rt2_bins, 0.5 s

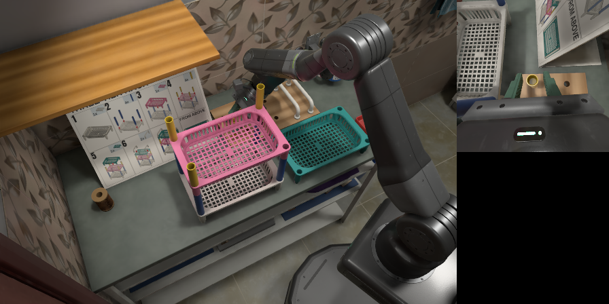R 671 -7 84, 21 60 -78, 95 -32 0, 41. Camera 189 515 1000, 38 -40 -83, -74 -67 -2

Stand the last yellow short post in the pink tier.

0 130 131 116 128 129 128 252
